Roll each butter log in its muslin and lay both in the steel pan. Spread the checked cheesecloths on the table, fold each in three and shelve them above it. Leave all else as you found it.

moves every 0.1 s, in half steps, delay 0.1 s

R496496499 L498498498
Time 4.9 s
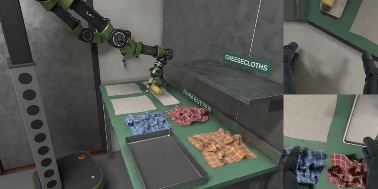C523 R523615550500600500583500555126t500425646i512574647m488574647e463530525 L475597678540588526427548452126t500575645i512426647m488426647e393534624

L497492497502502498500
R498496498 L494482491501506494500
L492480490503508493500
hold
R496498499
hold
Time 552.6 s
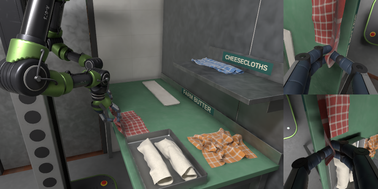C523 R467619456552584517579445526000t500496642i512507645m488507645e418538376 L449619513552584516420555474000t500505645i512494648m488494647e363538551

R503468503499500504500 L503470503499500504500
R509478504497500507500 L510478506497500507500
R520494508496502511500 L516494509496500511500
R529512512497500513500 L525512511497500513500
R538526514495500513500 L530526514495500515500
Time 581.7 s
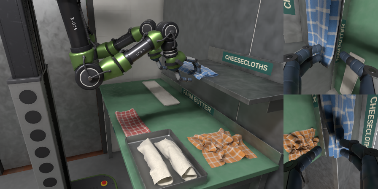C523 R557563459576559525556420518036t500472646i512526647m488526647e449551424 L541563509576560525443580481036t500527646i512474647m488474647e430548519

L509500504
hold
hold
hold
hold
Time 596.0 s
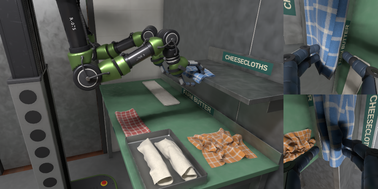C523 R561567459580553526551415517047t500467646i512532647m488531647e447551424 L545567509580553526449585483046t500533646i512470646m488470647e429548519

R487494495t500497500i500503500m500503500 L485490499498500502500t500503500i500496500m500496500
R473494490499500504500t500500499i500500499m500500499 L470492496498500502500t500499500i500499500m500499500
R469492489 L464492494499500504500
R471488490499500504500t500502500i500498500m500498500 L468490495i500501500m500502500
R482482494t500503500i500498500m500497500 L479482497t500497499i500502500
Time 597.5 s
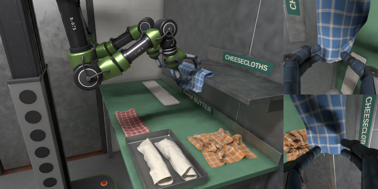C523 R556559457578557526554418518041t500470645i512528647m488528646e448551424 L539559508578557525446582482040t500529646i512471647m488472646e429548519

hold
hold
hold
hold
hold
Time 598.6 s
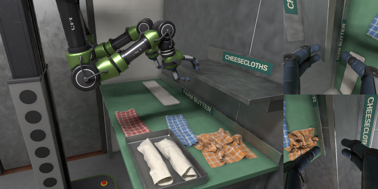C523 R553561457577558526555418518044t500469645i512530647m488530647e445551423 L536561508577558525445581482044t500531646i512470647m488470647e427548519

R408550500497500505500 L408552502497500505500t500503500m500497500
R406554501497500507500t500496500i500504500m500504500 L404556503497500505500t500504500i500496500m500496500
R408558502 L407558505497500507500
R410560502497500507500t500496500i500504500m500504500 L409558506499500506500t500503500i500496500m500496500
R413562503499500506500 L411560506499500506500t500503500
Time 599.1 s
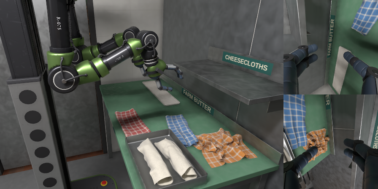C523 R534573457575561524558421519054t500464645i512535647m488535647e428551417 L517573509575562524442579481053t500536646i512465647m488465646e409551524

R413562503497500507500t500496500i500504500m500504500 L413562505497500507500t500504500i500496500m500496500
R413562505498500509500t500496500i500504500m500504500 L413564507497500507500t500504500i500496500m500496500
R412564508498500509500t500496500i500504500m500504500 L412564510496500509500t500504500i500496500m500496500
R412564511498500511500t500496500i500505500m500504500 L412566511496500511500t500505500i500495500m500495500
R413566513496500511500t500496500m500504500 L414566511496500511500
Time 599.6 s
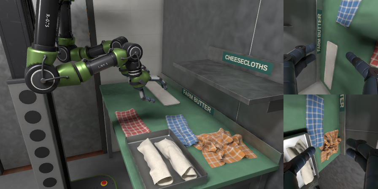C523 R516586458572566523563425520064t500458645i512540647m488540647e414547407 L498586510572566523437575479064t500541646i512460647m488460646e391550531

R415568515496500511500t500495500i500505500m500505500 L415568513496500511500t500505500i500495500m500495500
R416570517496500511500 L417570513496500511500m500496500
R418572516496498511500t500495500i500505500m500505500 L419572514496500511500t500505500i500495500m500495500
R420572516496498511500i500504500 L421574512496500511500i500496500m500496500
R423576513496498511500t500495500i500505500m500505500 L423576511496500511500t500505500i500494500m500495500
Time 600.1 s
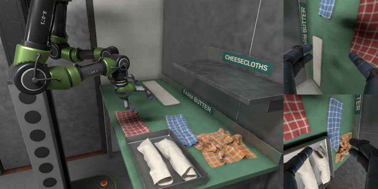C523 R498601462566572521568430522077t500452645i512546647m488546647e410544395 L481602513566572521432569477077t500548646i512454647m488454647e377547537

R427578512498500511500i500504500 L426576510496500511500t500504500m500496500
R432580509498500511500t500495500i500505500m500505500 L432580507496500511500t500505500i500495500m500495500
R438582506498500511500i500504500m500504500 L437582504496500509500t500504500i500496500m500495500
R443586501498500509500t500496500i500504500m500504500 L443586501497500507500t500504500i500496500
R447590500t500496500i500504500m500504500 L446590498t500504500i500496500m500496500
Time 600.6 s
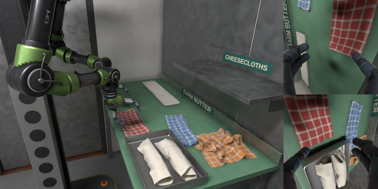C523 R483619464561577519573436524089t500446645i512553647m488552647e416542387 L466619515561577520427564476090t500554646i512447647m488447647e369543541

R451594499499498504500 L450594497499502504500
R456594497i500503500m500503500 L454594496t500502500m500497500
R464584496501498504500t500499500 L462582496
R474566495t500499500 L472566496m500499500
R485540497500500502500 L483540498
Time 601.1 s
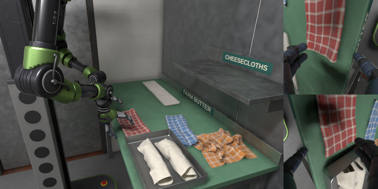C523 R473638463559578519574438525097t500442645i512557647m488556647e423544386 L456638514559578519425562476096t500557646i512444647m488443647e370543545

hold
hold
hold
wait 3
R502502500 L502500500
L504500499
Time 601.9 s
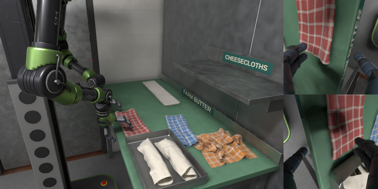C523 R472641463559579519575438524098t500442645i512557647m488557647e425544387 L455642514559579519425562476096t500557646i512444647m488443647e371543546

hold
hold
hold
R500506500 L500508500
R500514500 L500514500
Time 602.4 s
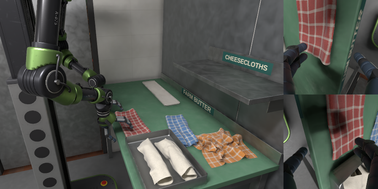C523 R472642463559579519575438524098t500442645i512557647m488557647e425544387 L455642514559579519425562476096t500557646i512444647m488443647e371543545

R500524500 L498526498
R500532500t500501500 L498532498
R500538500t500505501i500498500m500498500 L498538498
R500538500t500501500i500501499m500501499 L500538500
R500532500t500499500i500500499m500500499 L500534500
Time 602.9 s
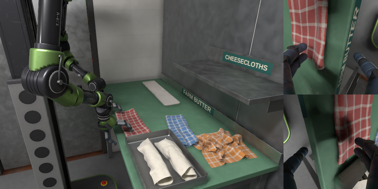C523 R472648463559579519575438524095t500444646i512556647m488556647e425545390 L455648513559579519425562476096t500557646i512444647m488443647e374544544

R500524500 L500526500
R500516498
hold
hold
hold
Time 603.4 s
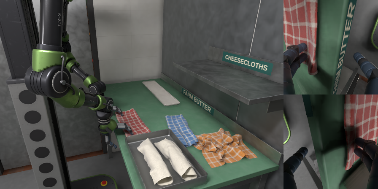C523 R472652463559579519575438524097t500442646i512557646m488557646e426546392 L455652513559579519425562476096t500557646i512444647m488443647e376545543

R500498500t500503500i500497501m500497501 Lt500498500i500502500m500503500
R500496500t500504500i500495501m500495501 L502498502t500496500i500503500
R498496500t500503500 L504496501t500498500i500502500
R496496499t500503500 L504496501t500496500i500504500m500505500
R494496499t500510500i500491500m500491500 L502496500t500496500i500504500m500505500
R493494497t500505500i500496500m500496500 L498494498i500504500m500505500
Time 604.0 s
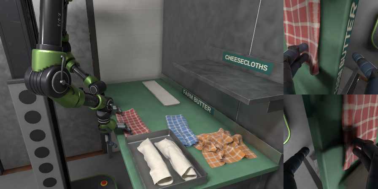C523 R472651463559579519575438524089t500446646i512553647m488553647e426546392 L456651514559579519425562476089t500554646i512447647m488447647e376545542

Rt500504500i500496500m500496500 L496494499t500496500i500504500m500505500
R495496497t500502500 L494494499t500496500i500504500m500505500
R495496497t500510500i500493500m500493500 L494496499t500496500i500504500m500505500
R493494497t500505500i500496500m500496500 L493496497t500496500i500504500m500505500
R493494497t500503500i500496500m500496500 L493496497t500496500i500504500m500505500
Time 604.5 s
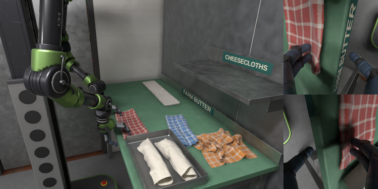C523 R471650462559579519575438524072t500457646i512547647m488546647e427546391 L455650514559579519425562476077t500548646i512452647m488454647e375545543

R494494499t500502500i500495500m500495500 L493494497t500496500i500505500m500505500
R494496499 L494494499t500496500i500505500m500505500
R494496499t500505500i500495500m500495500 L493494497t500496500i500505500m500505500
R493496497i500495500m500495500 Lt500495500i500505500m500505500
R493494497t500505500i500495500m500495500 L495496497t500495500i500505500m500505500
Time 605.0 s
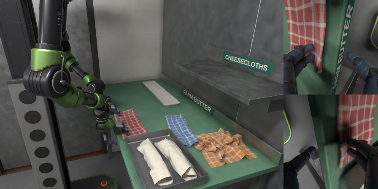C523 R470649462559579519575438524062t500461646i512541647m488540647e427545389 L453649513559579519425562476065t500542646i512459647m488460647e375545545

Ri500495500m500495500 L496496499t500495500i500505500m500505500
R495494497t500505500i500495500m500495500 L493494497t500495500i500505500m500505500
R495496497i500495500m500495500 L493494497t500495500i500505500m500505500
R493494497t500503499i500498499m500497499 L493494497t500495500i500505500m500505500
R494496499t500510498i500492499m500492499 L494496499t500495500i500505500m500505500
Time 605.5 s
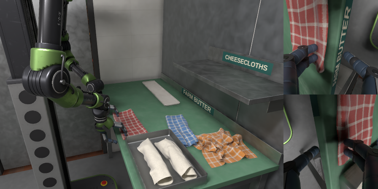C523 R469648462559579519575438525049t500467646i512534647m488533647e428545388 L452648513559579519425562476051t500535646i512466647m488467647e375544546

R494494499t500505500i500495500m500495500 L494496499t500496499i500503499m500503499
R494496499i500496500m500496500 L494496499t500489497i500509498m500508498
R494494499t500497501i500496501m500496501 L493494497t500494500i500505500m500505500
R494496499i500495500m500495500 Li500504501
R495494497t500498500i500495500m500495500 L495494497t500503501i500503501m500503501
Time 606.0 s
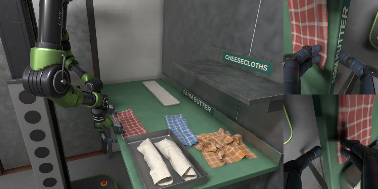C523 R467647461559579519575438525038t500471646i512527647m488527647e428544386 L451647512559579519425562476034t500525645i512474646m488474646e374544548

R495496497t500501500i500498500m500498500 L495496497i500505500m500504500
R495494497t500507499i500496499m500496499 L493494497t500502500i500505500m500505500
R493496497t500503500i500497500m500497500 Li500505500m500505500
R493494497t500508500i500495500m500495500 L494494499i500505500m500504500
R493496497t500504500i500496500m500496500 L494496499i500505500m500505500
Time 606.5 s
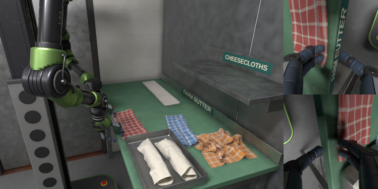C523 R466646461559579519575438524030t500474645i512522646m488521646e429544385 L450646512559579519425562476031t500528645i512480647m488479646e374543549

R493496497t500508500i500495500m500495500 L493494497t500497499i500502499m500501499
R494496499t500505500i500495500m500495500 L493496497t500490497i500506498m500506498
R494494499t500505500i500496500m500496500 L493494497t500493500i500505500m500504500
R496494499t500505500i500495500m500495500 Lt500490501i500503501m500503501
R495494497t500505500i500495500m500495500 L494496499t500499502i500503501m500502501
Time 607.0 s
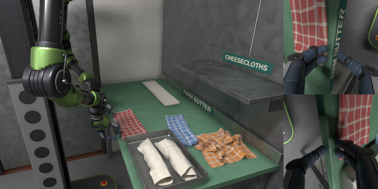C523 R465645461559579519575438524015t500483645i512515646m488515646e430543384 L449645511559579519425562476017t500520644i512487646m488485646e374543551

R495496497t500505500i500495500m500495500 L494496499t500497501i500504501m500504501
R493496497t500505500i500495500m500495500 L493494497t500495500i500505500m500504500
Rt500505500i500495500m500495500 Li500506500m500505500
Rt500505500i500495500m500495500 Lt500494500i500506500m500506500
Rt500505500i500495500m500495500 Lt500495500i500506500
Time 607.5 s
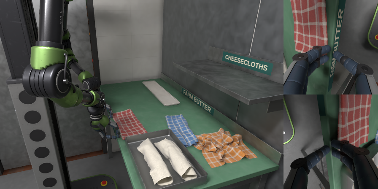C523 R464645460559579519575438525000t500491645i512508647m488508647e431543383 L448644511559579519425562476005t500513645i512492647m488490647e374542553

Rt500505498i500496498m500496498 L500500500t500495500i500506500m500505500
Rt500507496i500494497m500494497 Lt500495500i500505500m500506500
R500500500t500504498i500497498m500496498 Lt500495500i500501499m500506500
Lt500495500m500505500
Lt500494500m500502500
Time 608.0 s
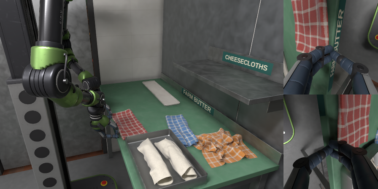C523 R464644460559579519575438524000t500495644i512504645m488504646e431543383 L448644511559579519425562476000t500506646i512496647m488496648e374542553

Lt500494497i500508497m500507497
Lt500494496
hold
Lm500508497
Lt500494498
hold
R500498500t500502499m500498499 L498500500t500495498i500505498m500506497
R498492500t500498500i500502500m500502500 L496496499t500500499i500500499m500500498
R496488499t500492501i500507501m500507501 L494490499t500505500i500494500m500494499
R494486499t500491501i500509501m500509501 L493486497t500509500i500489500m500489500
R493486497t500491501i500509501m500509501 L491486498t500506500i500492500m500492500
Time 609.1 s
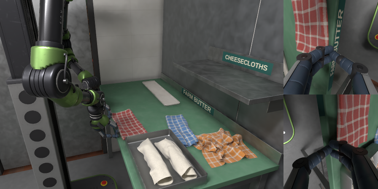C523 R464643460559579519575438524000t500493644i512506646m488506646e431543382 L447643511559579519425562476000t500506645i512496647m488496647e374542554

R493486497t500494500m500507500 L491486496t500508500i500491500m500491500
R498488498t500494500i500506500m500506500 L493488497t500506500i500494500
R502492500 L498492500t500506500i500493500m500494500
R504496501t500495500i500506500m500506500 L502496502t500506500i500493500m500493500
R507498503t500496500m500504500 L504500501t500505500
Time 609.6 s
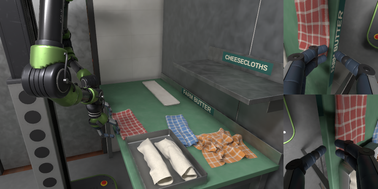C523 R463641460559579519575438525018t500482645i512517646m488517647e432542380 L446641511559579519425562476016t500517645i512484647m488484647e374541556

R507500503t500495500i500506500m500506500 L506500501t500506500i500494500m500494500
R507500503t500496500m500504500 L506500501
R507500503t500495500i500505500m500505500 L507500503t500505500i500495500m500495500
R507500503 Li500496500
R507500503t500495500i500505500m500505500 L504502501t500505500i500495500m500495500
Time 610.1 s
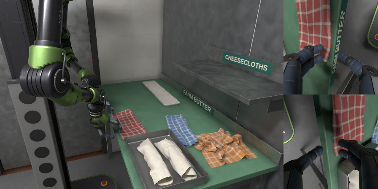C523 R464641460559579519575438524031t500475645i512524646m488524647e430542381 L447641511559579519425562476031t500525645i512476647m488476647e373541555

R507502503 L504500501i500496500m500496500
R509502502t500495500i500506500m500506500 L507502503t500505500i500495500m500494500
R509504502t500496500i500504500m500504500 L505502503t500504500i500496500m500496500
R509506502t500495500i500505500m500505500 L507506503t500505500i500495500m500495500
R509510502t500496500i500504500m500504500 L506510501t500504500i500496500
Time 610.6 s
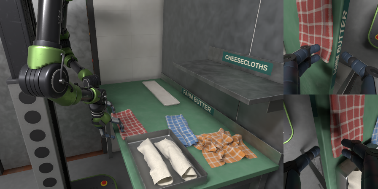C523 R466641461559579519575438524045t500469645i512531647m488531647e429543382 L448641511559579519425562476045t500532645i512470647m488469647e373542553

R509514502t500495500i500505500m500505500 L507514503t500505500i500494500m500495500
R509516504t500496500i500504500m500504500 L507516503i500496500m500496500
R509518504t500495500i500505500m500505500 L509518502t500505500i500495500m500495500
R509518504 L506520501m500496500
R507524503t500497500i500503500m500503500 L504524501i500497500
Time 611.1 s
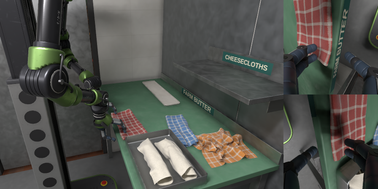C523 R468644462559579519575438524057t500462645i512536647m488536647e427544385 L450644512559579519425562476057t500538645i512463647m488464647e373542551

R504532501 L502532502
R502530500 L500530500
hold
hold
hold
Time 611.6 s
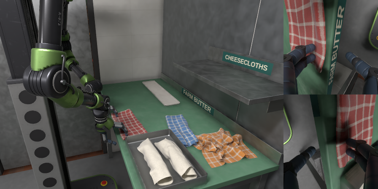C523 R469649462559579519575438524062t500459645i512539647m488539647e428545389 L450650512559579519425562476062t500540645i512461647m488461647e375544548

L500502500
hold
Rt500502500i500498500m500498500 L502500500t500498500i500502500m500502500
R502498500t500507500i500495500m500495500 L502498502t500493500i500505500m500505500
Rt500502500i500499500m500499500 L504498501t500499500i500501500m500501500
R500498500t500508499i500493499m500493499 L504498501t500492499i500507500m500507500
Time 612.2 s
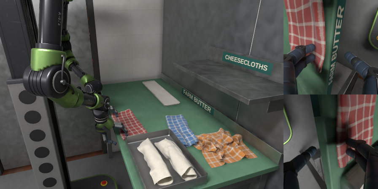C523 R469649462559579519575438524058t500463645i512538647m488538647e428545389 L450649512559578519425562476058t500536645i512462647m488461646e375544548

R498498500t500502500i500497500m500497500 L504498501t500499500i500503500m500503500
R496496499t500505500i500496500m500496500 L504496501t500495500i500504500m500504500
Rt500510498i500492499m500491499 Lt500490498i500509499m500509499
R496496499t500501500i500499500m500499500 L504496501t500499500i500501500m500501500
R496496499t500505500i500495500m500495500 Lt500494499i500506499m500506499
